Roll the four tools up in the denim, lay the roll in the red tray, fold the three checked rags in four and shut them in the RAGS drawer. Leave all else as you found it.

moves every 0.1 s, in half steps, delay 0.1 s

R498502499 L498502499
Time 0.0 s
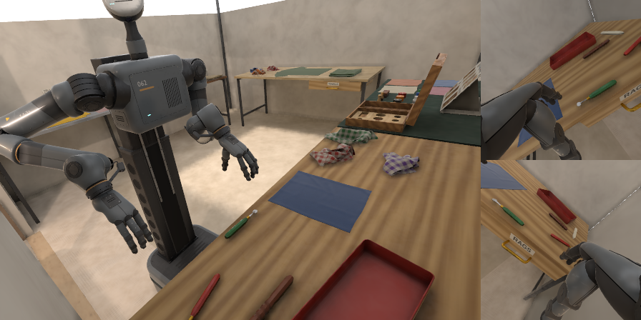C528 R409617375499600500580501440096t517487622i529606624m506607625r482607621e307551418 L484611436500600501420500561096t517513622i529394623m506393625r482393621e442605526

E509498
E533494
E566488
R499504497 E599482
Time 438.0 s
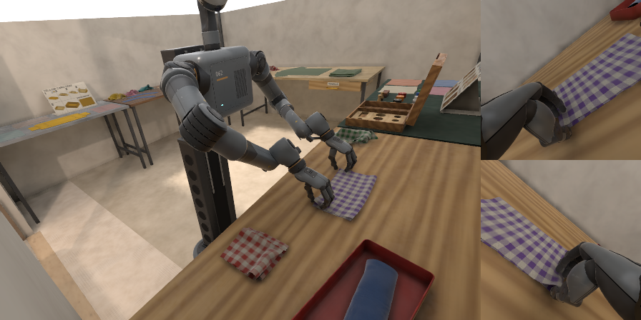C528 R553639419508599494579490440029t517524624i526569624m506569625r485569621e472548384 L593639472507600494421510560028t517476624i526431625m506431624r485431621e541587575

R500500500502500501500
L500502500
hold
hold
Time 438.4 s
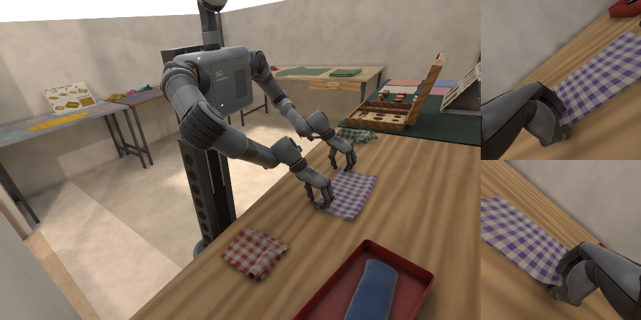C528 R553639420506600496580493440029t517524624i526569624m506569625r485569621e472547384 L592639472506600496420507560028t517476624i526431625m506431624r485431621e542587575

hold
R492502504 L496502502
R485502508 L492502506
R481502510 L488502511
R480500512 L486500514
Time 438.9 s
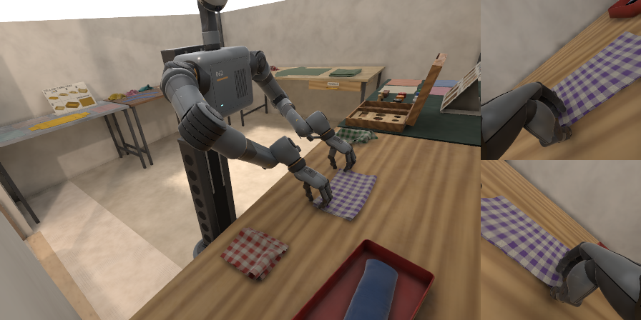C528 R552639420506600496580493440029t517524624i526569624m506569625r485569621e471548384 L592639473506600496421507560028t517476624i526431625m506431624r485431621e542587575

R485498511e501492498 L486496514
R491492508499498502500e500490497 L489490517
R498464506499488502500e491470489 L493468523498500499500
R502442501500478500500e483448483 L497446529497500497500
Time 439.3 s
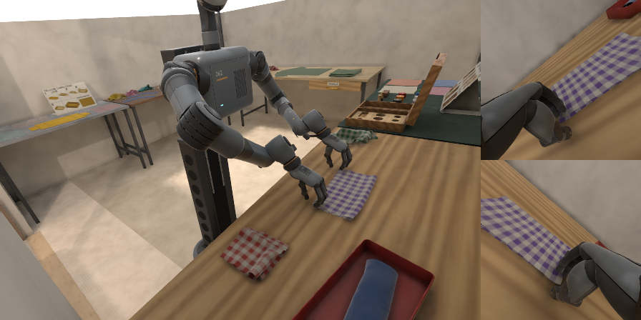C528 R549638423506600496580493440029t517524624i526569624m506569625r485569621e470547383 L589637476506600496421507560028t517476624i526431625m506431624r485431621e540586579

R504442501500472500500 L500440528497500495500
R506460502500468500500 L504450529498500496500
R513474503500468500500 L509460526497500497500
R519486503502468501500 L513470524497498497500
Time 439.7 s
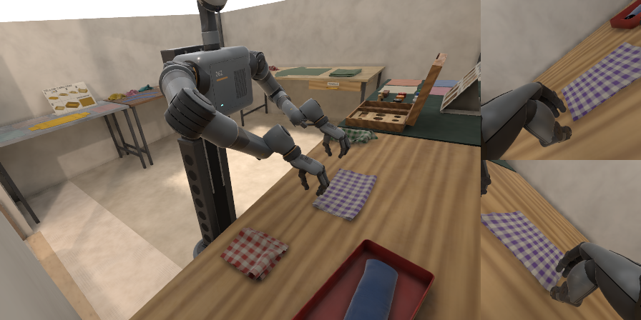C528 R549626423506600497590493457029t517524624i526569624m506569625r485569621e466537380 L589626482509599493421511560028t517476624i526431625m506431624r485431621e539580586

R523490504502468501500 L515476526
R526492503502468501500 L515478529500496497500
R529492506500466500500e515474504 L515480529498496496500e498474521
R530494507500466500500 L516482527497496497500
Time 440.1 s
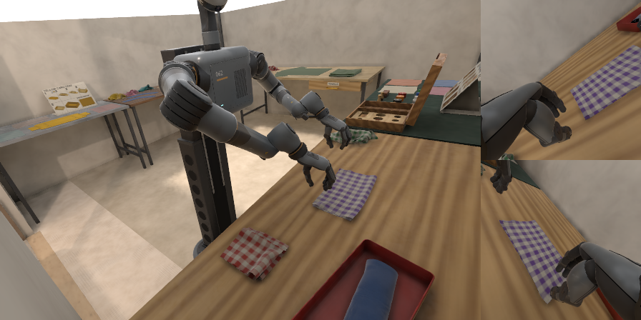C528 R554623424506600499598494480029t517524624i526569624m506569625r485569621e466532380 L592619487510599492420513559028t517476624i526431625m506431624r485431621e538575591

R533496507500466503500 L516484527498496499500
R536496507500466503500 L516484527500494497500
R536496507500466503500 L515486526500494497500
R533500507500466503500 L515486526498496499500
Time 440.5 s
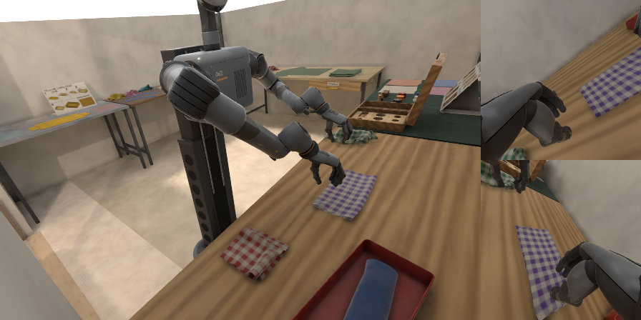C528 R561622426504600500600496506029t517524624i526569624m506569625r485569621e472527382 L595615493513599491418516556028t517476624i526431625m506431624r485431621e537570596

R532500509500466500500 L516484524498496499500
R531500510500466500500 L515486526500494497500
R528504510500466500500 L513486524500494497500
R528506510500468500500 L513486522498496499500
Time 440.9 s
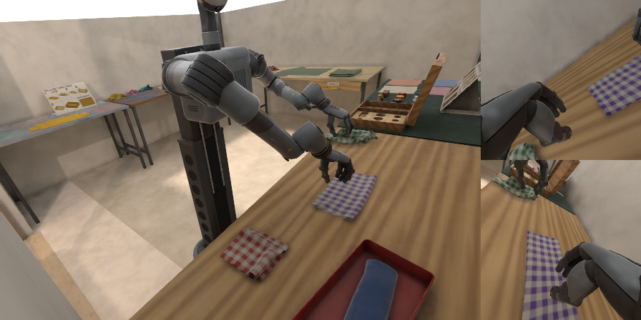C528 R568621427503600501595497531029t517524624i526569624m506569625r485569621e480521386 L599611499514599491417517553028t517476624i526431625m506431624r485431621e534567599

R528508510499468502500 L513486522498496499500
R528508510499468502500 L513486522500496497500
R529510512499468502500 L513488522500494497500
R529514512500468500500 L512488520
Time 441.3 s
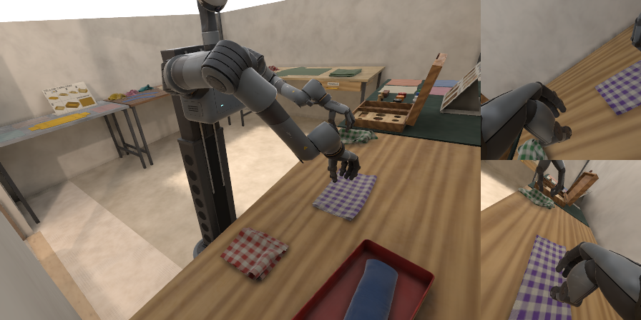C528 R575622430502600501584498554029t517524624i526569624m506569625r485569621e491517393 L602608503516598490415519550028t517476624i526431625m506431624r485431621e532564601

R529516512500466500500 L512488520498494499500
R527516512499468502500 L510490519
R521514510499474502500 L510492516501496498500
R514510509500482500500 L508494512501496498500
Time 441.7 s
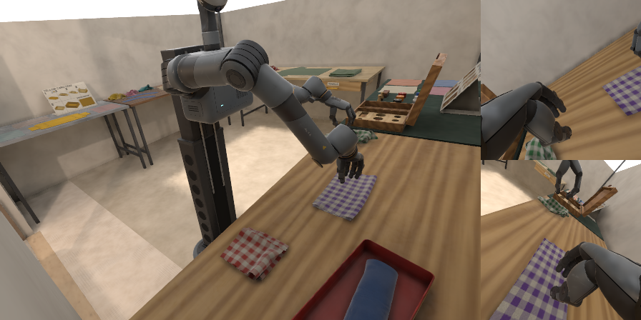C528 R581625432501600501568499573029t517524624i526569624m506569625r485569621e501519403 L604605508517598490414520546028t517476624i526431625m506431624r485431621e530563603

R506508505500490500500 Le500494503
hold
R500502500
hold
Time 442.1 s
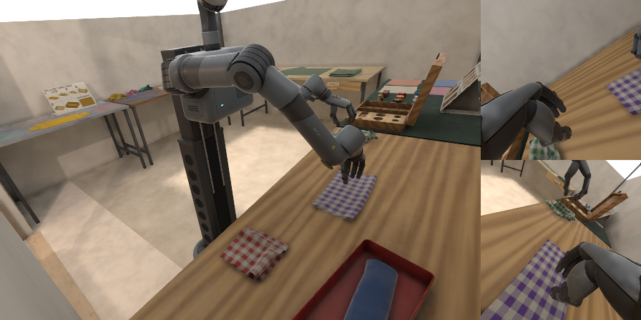C528 R583626433500600501562499579029t517524624i526569624m506569625r485569621e504522406 L605604509518598491413521545028t517476624i526431625m506431624r485431621e530562603

Rt500498500i500502500m500502500r500502500
R499506502t500492500i501508500m500508500r499508500
R499514502t500487500i501513500m500513500r499513500
R497522503t500483500i502516500m500516500r499515500
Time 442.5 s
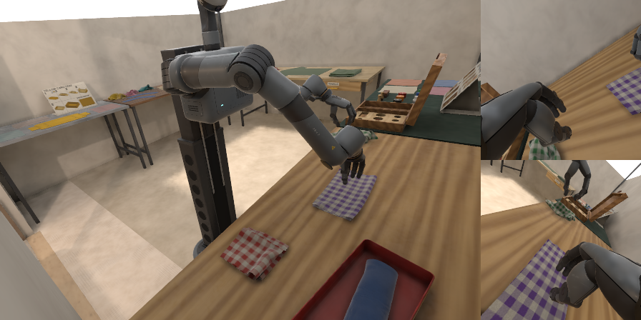C528 R583627434501600501562499579038t517520624i526574624m506574625r485574621e504522406 L605604509518598491413520545028t517476624i526431625m506431624r485431621e530562603

R497524503500502500500t500486500i501513500m500513500r499513500
R497526503
R499526502
R499524502
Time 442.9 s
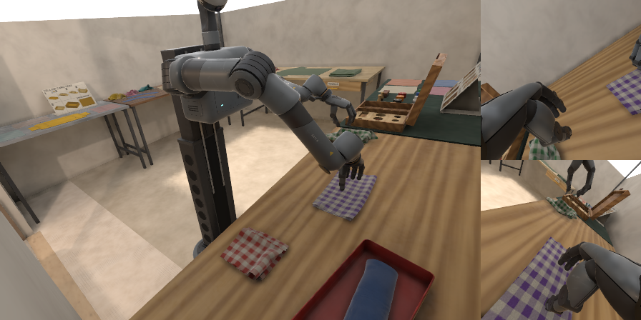C528 R583632434500600501562499578069t516504624i527589625m506589625r484589621e504526406 L605604509518598491413520545028t517476624i526431625m506431624r485431621e530562603

R499524502
R499522502
R499522502
R500520500
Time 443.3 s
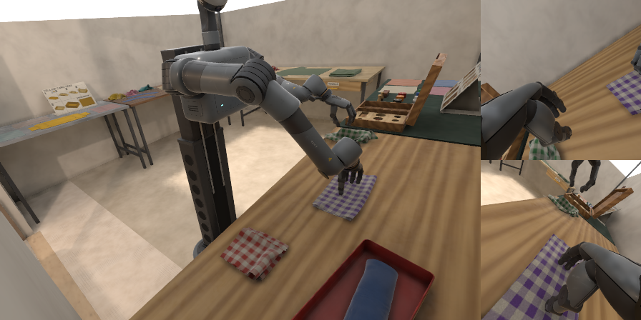C528 R582637435500600501562499578070t516503624i527590625m506590625r484590621e504530407 L605604509518598491413520545028t517476624i526431625m506431624r485431621e530562603

R500520500
R498518499
R500516500
R500514500
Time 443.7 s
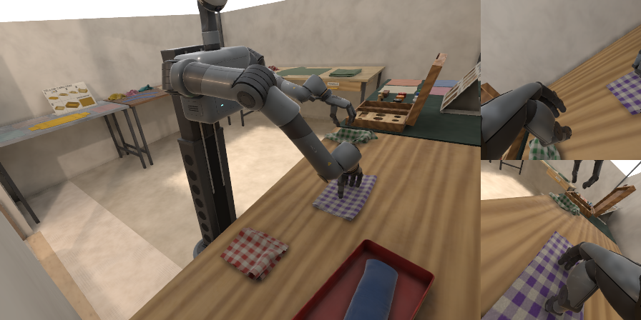C528 R582640435500600501562499578070t516503624i527590625m506590625r484590621e505533407 L605604509518598491413520545028t517476624i526431625m506431624r485431621e530562603

R500512500
Rm500501500
hold
Rt501502500m500502500
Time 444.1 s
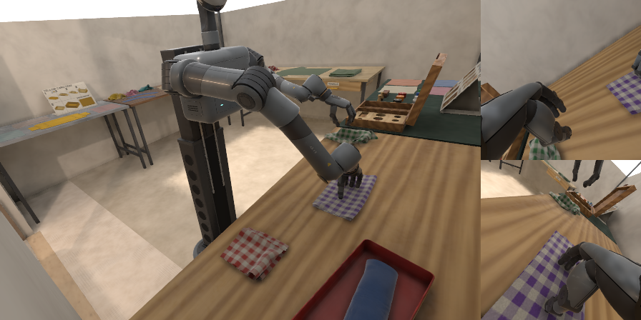C528 R582641435501600501562499578071t516502624i527590625m506589625r484590621e505534408 L605604509518598491413521545028t517476624i526431625m506431624r485431621e530562603

hold
Rt500503500i500496500m500498500r500497500
Rt500508500i499491500m500491500r501492500
Rt500513500i499487500m500488500r501488500
Rt500513500i499488500m500488500r501488500
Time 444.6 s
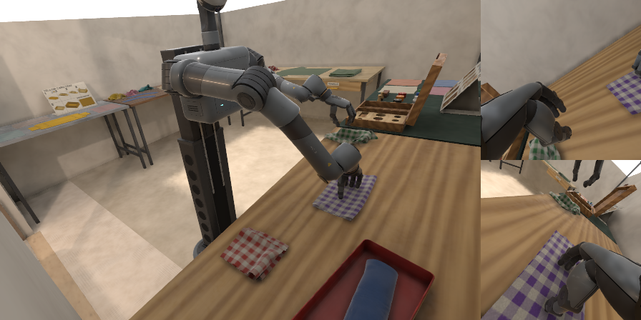C528 R583641435501600501562499578067t517503623i527586625m506587624r484586621e505534408 L605604509518598491413521545028t517476624i526431625m506431624r485431621e530562603

Rt500513500i499490500m500489500r501489500
Rt501512500i500495500m500495500r500495500
Rt501511500i500496500m500495500r500496500
Rt501503500m500499500r500495500
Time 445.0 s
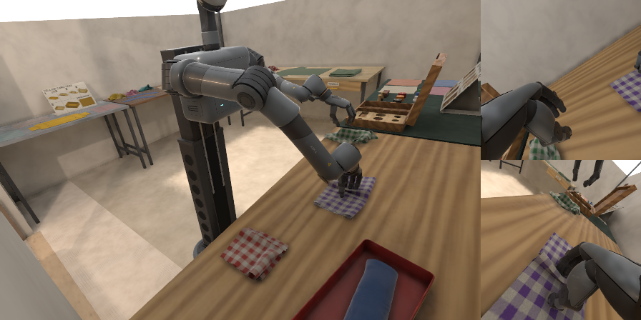C528 R582641434500600500562499578045t516512623i526574625m506574624r485573621e505534408 L605604509518598491413521545028t517476624i526431625m506431624r485431621e530562603

Rt501506499i500495499m500497499r501494500
Rt501509499i499493499m500496500r501494500
hold
Rt501508499m500497500r500497500
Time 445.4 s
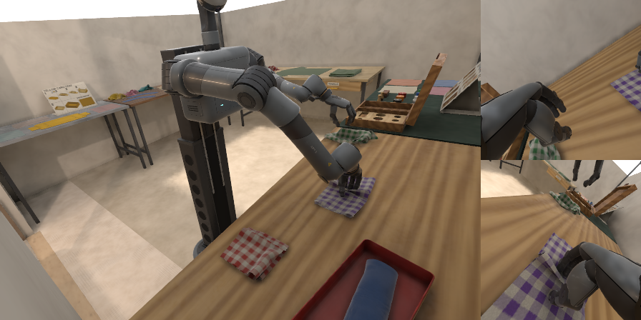C528 R583641434500600500562500578035t516518623i525568624m506570624r486567621e505534408 L605604509518598491413521545028t517476624i526431625m506431624r485431621e530562603

Rt501507500i500496500m500497500r500497500
Rm500497500r500497500
Rt500502500i500498500r500497500
Ri500499500m500498500r500497500
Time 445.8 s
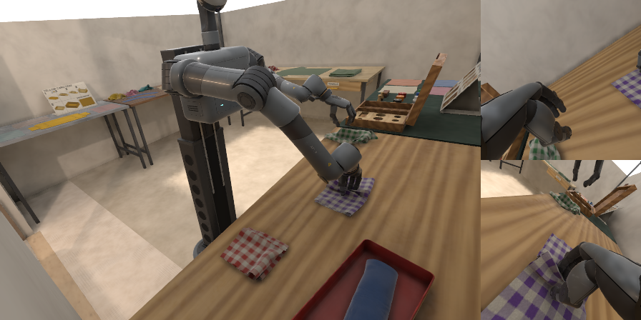C528 R583641434500600500562499578024t517525623i525563624m506567624r486563621e505534408 L605604509518598491413521545028t517476624i526431625m506431624r485431621e530562603

Rm500498500r500497500
Rt500500501
hold
R497508500r500499500
Rm500499500r500498500
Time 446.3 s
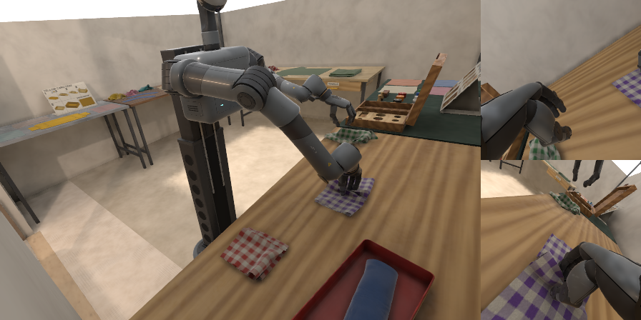C528 R583641435500600500562499578023t517524623i525562624m506564624r486559621e505534408 L605604509518598491413521545028t517476624i526431625m506431624r485431621e530562603

Ri500499501
hold
Rm500499500r500499500
Rt501501500i500498500m500498501r500498500
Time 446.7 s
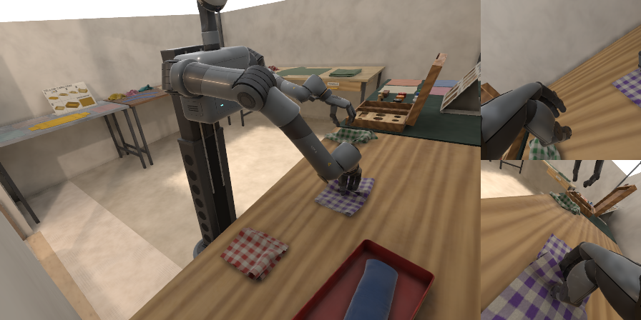C528 R582641435500600500562499578022t516525624i525562625m506563624r487557621e505534408 L605604509518598491413521545028t517476624i526431625m506431624r485431621e530562603

hold
Rt501502500
Ri500498500m500498500r500499500
Rr500499500
Rt501505499i500497499
Rt501513498i499493498m500496499r500498500
Rt502521494i499489496m500494497
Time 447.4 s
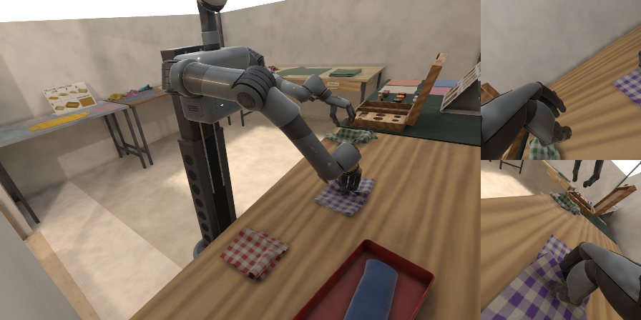C528 R582641435501600501562499578016t517526623i525558624m506560625r487555621e505534407 L605604509518598491413521545028t517476624i526431625m506431624r485431621e530562603

Rt503525492i499487495m500492497
Rt502520493i499489496m500493498r500498500
hold
R500506500t502518493i499488496m500494498r500497500
R500506500t503519492i499487495m500493497r500497500
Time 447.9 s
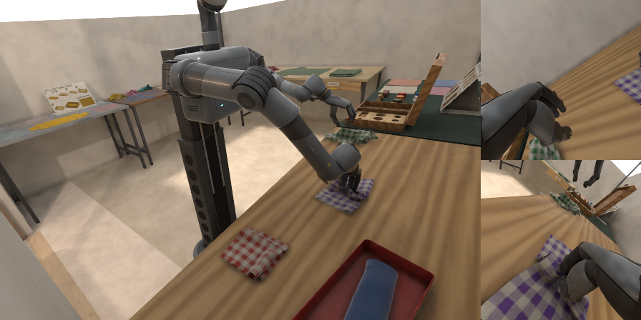C528 R582641435501600501562499578000t517537622i524553624m506555624r487552621e505534407 L605604509518598491413521545028t517476624i526431625m506431624r485431621e530562603

Rt503520492r500497500
Ri499487495m500492498r500497499
R498506499t503521492
Ri499486494m500492497
Rt503523491i499486494r500498500
R498506499i499485494m500492496
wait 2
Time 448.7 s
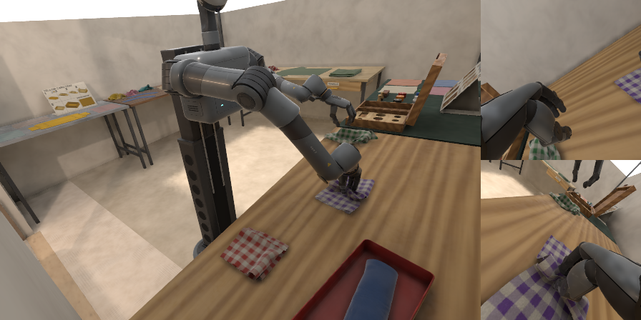C528 R582641435501600501562499578000t517536623i524552624m506554624r487548621e505534407 L605604509518598491413521545028t517476624i526431625m506431624r485431621e530562603

R500504500t503524490m500492496
R500500500i499485493
R498492499
R498482499
R500476500
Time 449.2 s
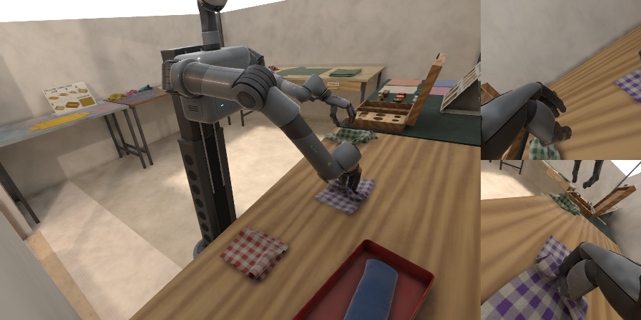C528 R582640435500600501562499578000t517536623i524552625m506553624r487548621e504533407 L605604509518598491413521545028t517476624i526431625m506431624r485431621e530562603

R500472500
R500470500
R500466500
R497464500
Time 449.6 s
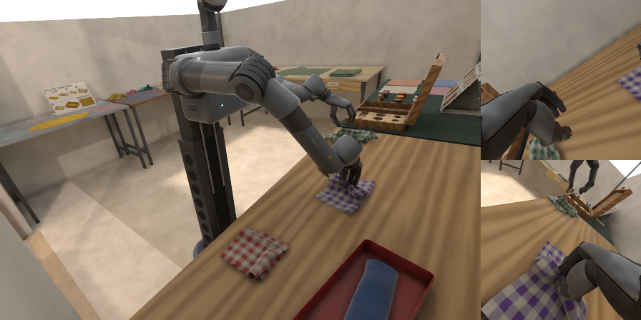C528 R582634435501600501562499578000t517536623i524552625m506553624r487548621e504527406 L605604509518598491413521545028t517476624i526431625m506431624r485431621e530562603

R498460499
R497456500
R494454498
R493450499
